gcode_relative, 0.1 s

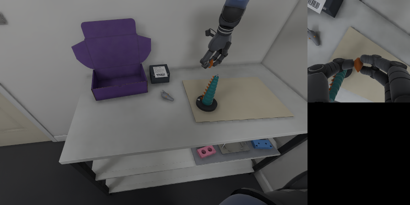R 715 -448 187, 17 -4 -98, 35 -93 10, 12, tips 0 -22 159, 15 13 160, -15 13 160. Base. Camera 133 -24 595, 67 -14 -73, -21 -98 0

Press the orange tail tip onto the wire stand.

G91 G1 X-21.0 Y4.5 Z13.9 A0.7 B2.0 C0.1 S0.0
